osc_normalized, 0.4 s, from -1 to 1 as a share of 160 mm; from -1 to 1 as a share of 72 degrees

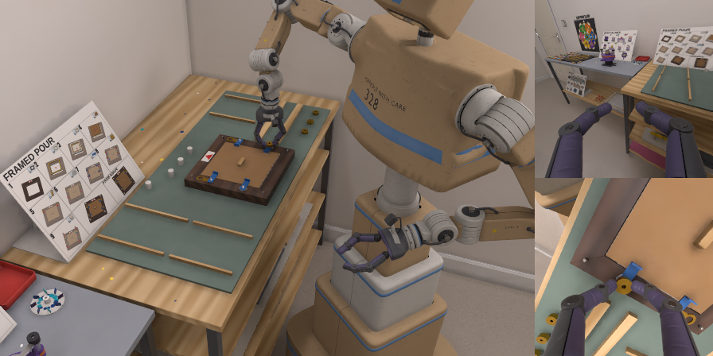R 163 -479 862, 0 0 -100, 94 -33 0, 18, tips 0 -18 146, 0 17 146. L 330 179 969, 91 -33 -27, -34 -94 0, 34, tips 0 25 146, 0 -25 146. Base. Camera 969 905 1937, -40 -69 -61, -87 50 1

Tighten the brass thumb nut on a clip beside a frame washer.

[0.002, 0.000, 0.006, -0.003, -0.001, -0.368, 0.91, 0.000, -0.114, 0.047, 0.000, 0.154, 0.064, 0.000, 0.000, 0.000, 0.000, 0.000, 0.000, 0.46, 0.000, 0.000, 0.000, 0.000, 0.000, 0.000, 0.000, 0.000, 0.000]
